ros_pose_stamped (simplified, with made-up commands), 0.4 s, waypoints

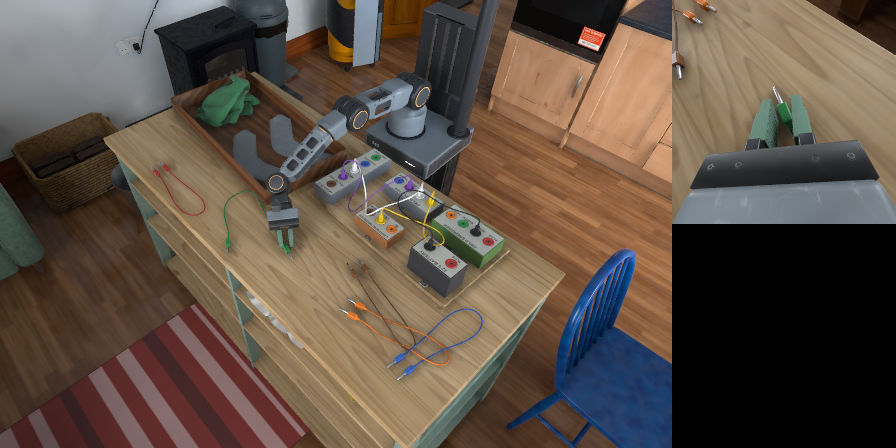R 781 94 28, 51 70 -50, 81 -59 1, 20. Base. Camera 1367 851 1171, -49 -46 -74, -69 72 1
pose: {position: {x: 0.7805, y: 0.0944, z: 0.0283}, orientation: {x: -0.770, y: -0.395, z: -0.448, w: 0.224}}
gripper: {position: 0.0199}
base: {forward: 0.0000, left: 0.0000, turn_left: 0.000}

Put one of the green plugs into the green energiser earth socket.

pose: {position: {x: 0.7801, y: 0.0951, z: 0.0211}, orientation: {x: -0.756, y: -0.422, z: -0.440, w: 0.240}}
